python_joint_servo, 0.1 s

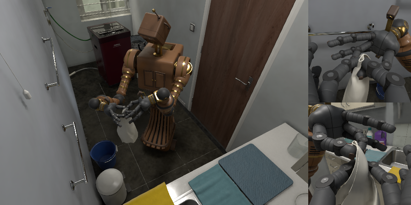R joints 49 1 82 87 -86 41, 662 -10 1229, 9 100 0, 100 -9 0, 0, tips 0 -10 146, 23 80 144, 0 6 148, -23 80 144. L joints 52 -9 103 44 -97 67, 657 2 1260, 50 -80 -34, -85 -53 0, 0, tips 0 11 146, 23 -77 145, 0 -5 148, -23 -77 145. Torso joints 726. Camera 1314 394 1998, -70 -24 -67, -32 95 -1
right.servo_j([0.860, 0.013, 1.426, 1.526, -1.503, 0.718])
right.gripper.move(0.000)
right.move_thumb(0.000, -0.010, 0.146)
right.move_index(0.023, 0.080, 0.144)
right.move_middle(0.000, 0.006, 0.148)
right.move_ring(-0.023, 0.080, 0.144)
left.servo_j([0.904, -0.157, 1.801, 0.774, -1.696, 1.177])
left.gripper.move(0.000)
left.move_thumb(0.000, 0.011, 0.146)
left.move_index(0.023, -0.077, 0.145)
left.move_middle(0.000, -0.005, 0.148)
left.move_ring(-0.023, -0.077, 0.145)
torso.move(0.726)

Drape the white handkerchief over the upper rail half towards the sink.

right.servo_j([0.860, 0.012, 1.427, 1.526, -1.503, 0.719])
right.move_thumb(0.000, 0.015, 0.132)
right.move_index(0.023, 0.078, 0.145)
right.move_middle(0.000, -0.030, 0.123)
right.move_ring(-0.023, 0.078, 0.145)
left.servo_j([0.903, -0.157, 1.802, 0.774, -1.697, 1.178])
left.move_thumb(0.000, -0.013, 0.132)
left.move_middle(0.000, 0.032, 0.123)
left.move_ring(-0.023, -0.078, 0.145)
